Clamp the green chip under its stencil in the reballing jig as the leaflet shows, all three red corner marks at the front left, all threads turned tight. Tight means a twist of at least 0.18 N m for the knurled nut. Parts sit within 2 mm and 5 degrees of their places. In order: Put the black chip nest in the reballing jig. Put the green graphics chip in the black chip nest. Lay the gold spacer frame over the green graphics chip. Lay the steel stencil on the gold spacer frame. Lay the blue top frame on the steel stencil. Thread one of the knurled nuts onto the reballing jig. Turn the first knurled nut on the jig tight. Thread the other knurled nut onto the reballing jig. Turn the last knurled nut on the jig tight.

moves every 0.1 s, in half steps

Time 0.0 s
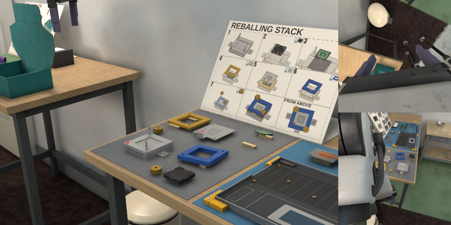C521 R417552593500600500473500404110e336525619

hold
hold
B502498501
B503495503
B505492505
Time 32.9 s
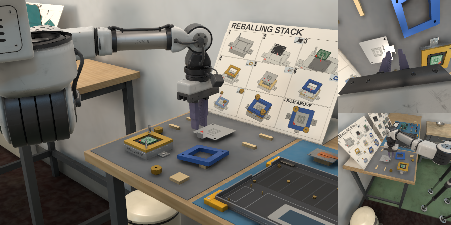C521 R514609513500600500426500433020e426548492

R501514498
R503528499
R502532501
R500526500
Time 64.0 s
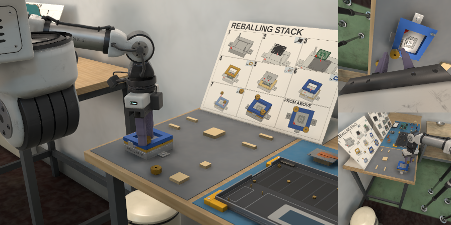C521 R479608492500600500523500597034e393531475

hold
R500500500
R500500500500500500500
hold
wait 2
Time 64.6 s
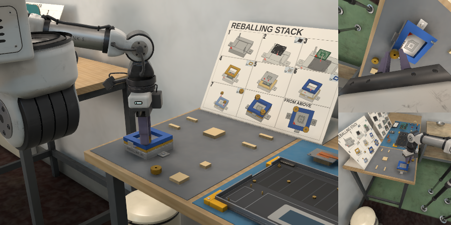C521 R479608492500600500512500599024e393531474

R501502498500550500500
R501502498500600500500e498516504
R501502498500618500500
R501502498498620499500
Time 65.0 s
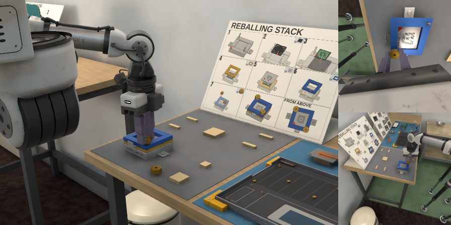C521 R479608492500600501565500576024e392534475

R501502498498620499500e498520504
R501502498500620500500
R501502498500620500500
R501502498498620499500e497522503
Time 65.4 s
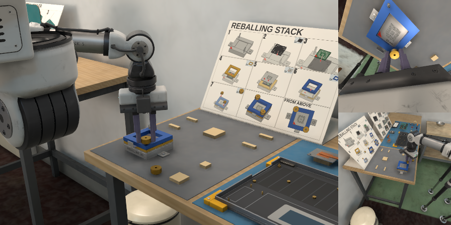C521 R479608492500600501600500496024e391539476

R499502497498620499500
R499502497500618500500e497514501
R499502497500618500500
R499502497498620499500e496516500
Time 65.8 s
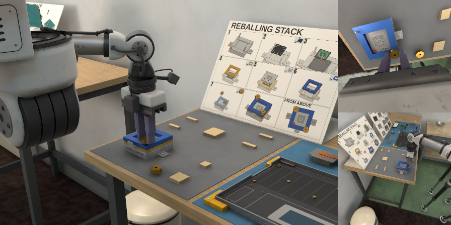C521 R479608492500600500560500420024e391542476

R499502497498620499500
R499502497500620500500e497516501
R499502497500620500500
R498502499500620500500e500510500
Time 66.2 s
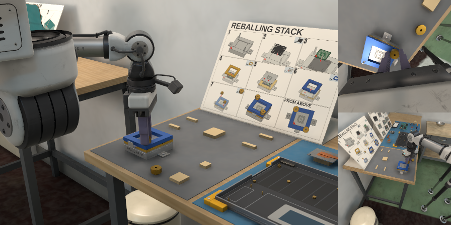C521 R479608492500600500474500403024e391546476

R500502500500620500500
R500502500500620500500e502508501
R500502500498620499500
R500502500498620499500e496512500
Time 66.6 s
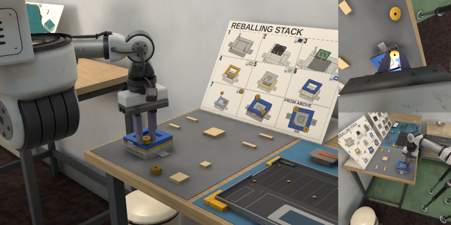C521 R479608492500600500408500460024e391548476

R500502500500618500500
R500502500501618498500e498508499
R500502500501620498500
R500502500501620498500e496512498
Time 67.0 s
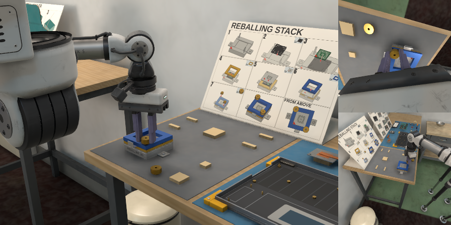C521 R479608492500600500412500547024e391550477

R500502500498618499500
R500502500498610499510e500506500
R501502498498570499500
hold
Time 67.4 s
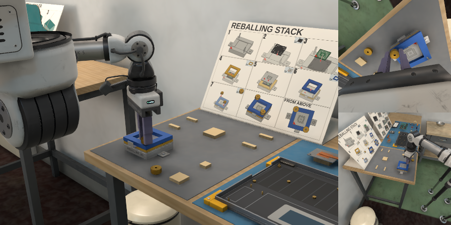C521 R479608492500600500467500594024e391551477

R501502498500504500500
hold
hold
R500500500498490499500
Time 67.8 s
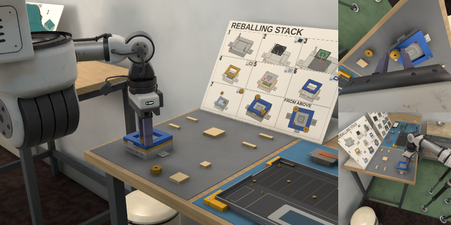C521 R479608492500600500469500595034e391551477

R500500500500450500500
R500500500500406500500e498496499
R500500500500386500500e501488498
R499500502500382500500
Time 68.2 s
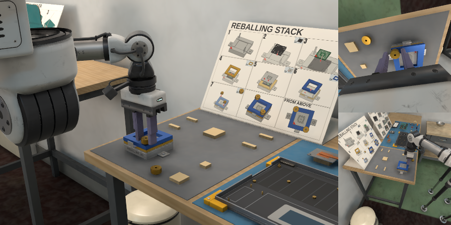C521 R479608492500600500421500562034e390550476

R500500500499380502500e500492500
R500498500499380502500
R500500500502382501500e498490499
R500502500502382501500
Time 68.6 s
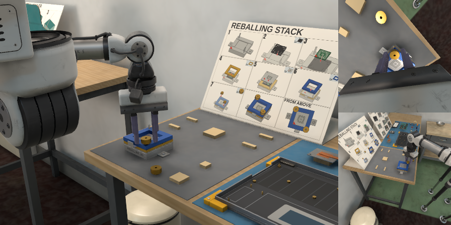C521 R479608492500600500403500477034e390548476

R500500500500380500500e503486499
R500500500500380500500
R500498500499382502500e500486500
R500500500499382502500
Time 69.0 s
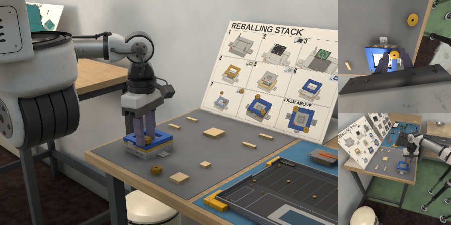C521 R479608492500600500458500409034e391546476

R500500500500380500500e501486498
R500500500500380500500
R500500500500382500500e501484498
R500500500500382500500
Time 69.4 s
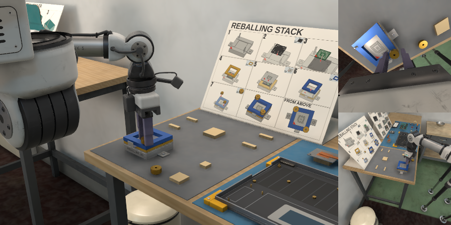C521 R479608492500600500545500411034e391543476

R500500500500382500500e503484499
R500500500499382502500
R500500500499380502500e504480500
R500500500500380500500
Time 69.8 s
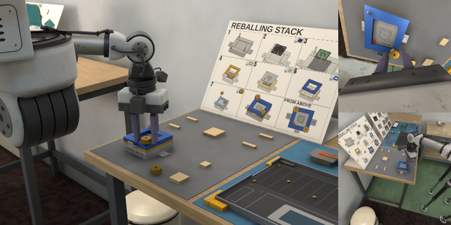C521 R479608492500600500598500480034e391539476

R500500500500382500500e503480497
R500500500500382500500
R500500500500380500500
R500500500500380500500e502480496
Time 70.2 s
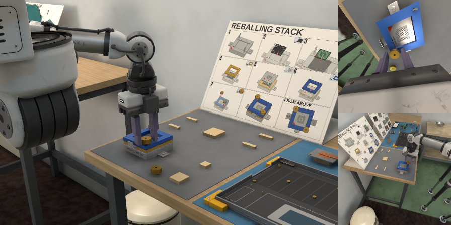C521 R479608492500600500577500564034e392536475

R500500500500382500500
R500500500500390500466e502480496
R500500500500432500500
R500500500500476500500
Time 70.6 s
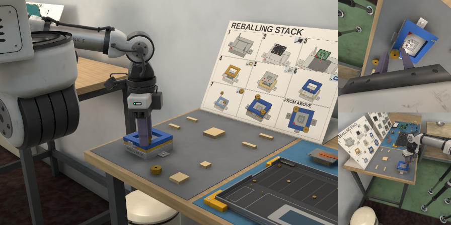C521 R479608492500600500514500599034e393532475

hold
hold
hold
hold
hold
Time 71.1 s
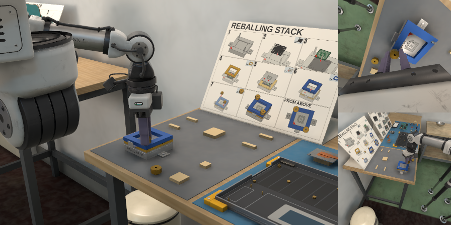C521 R479608492500600500512500599024e393532475

R498498499500550500500
R498498499500600500500e493518501
R500498500500618500500
R500498500500618500500e495518502
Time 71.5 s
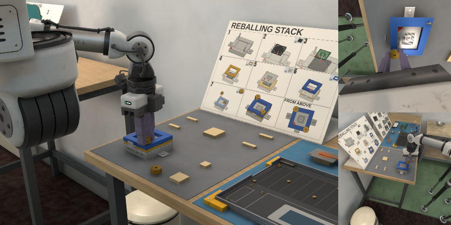C521 R479608492500600500565500576024e392535475

R500498500500618500500
R500498500500620500500e499514502
R500498500498620499500
R500498500498620499500e499514502
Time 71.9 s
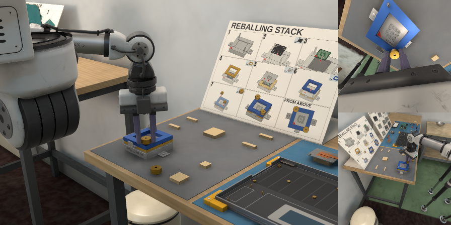C521 R479608492500600500600500496024e391539476

R500498500501618498500
R500498500501618498500
R501498498501620498500e496516500
R501498498500620500500
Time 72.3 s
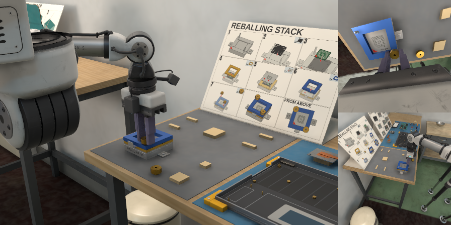C521 R479608492500600500559500419024e391543476

R501498498498618499500e497512501
R500498500498618499500
R500498500498620499500e496510500
R501498498498620499500
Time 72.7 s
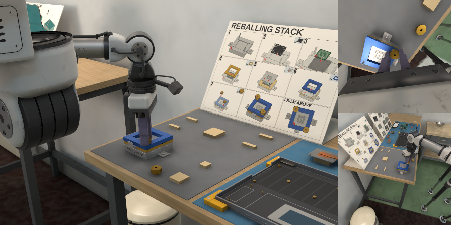C521 R479608492500600500474500404024e391546476

R501498498498618499500e502506501
R501498498498618499500
R501498498498620499500e496512500
R501498498499620497500
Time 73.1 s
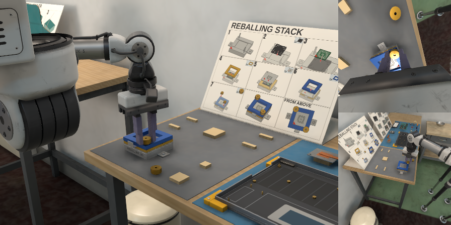C521 R479608492500600500408500460024e391548476

R501498498499618497500e498508499
R501498498500618500500
R501498498500620500500e502506501
R501498498499620497500
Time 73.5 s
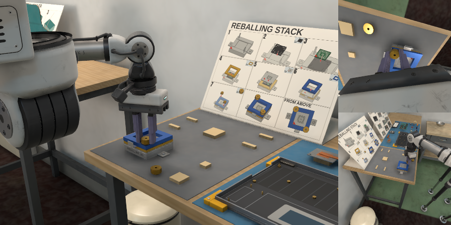C521 R479609492499600500412499547024e391550477

R501498498499620497500e496510498
R501498498498610499510
R501498498500568500500
R501498498500524500500
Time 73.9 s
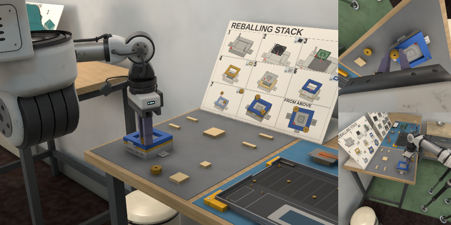C521 R479609492499600500467499594024e391552477

R501498498498504499500
hold
hold
R499500502500492500500
